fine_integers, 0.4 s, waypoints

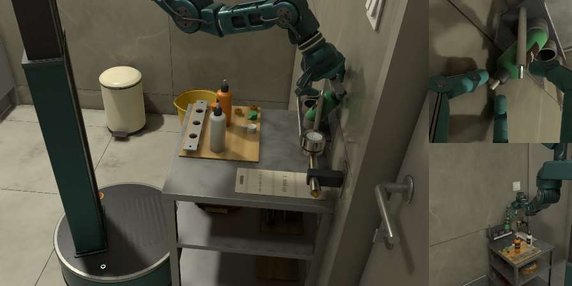R 591 -424 244, 55 20 -81, -10 98 18, 53, tips 0 -27 153, 43 25 152, -23 13 152. Base. Camera 53 -1251 773, 21 77 -60, 97 -26 1
59120,-42377,24359,-547,25396,2657,5264,0,-2705,15260,4330,2500,15216,-2323,1341,15241,0,0,0

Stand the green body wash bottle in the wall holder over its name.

60014,-41219,21806,-598,25357,2515,5291,0,-2711,15259,4322,2534,15209,-2351,1353,15249,0,0,0
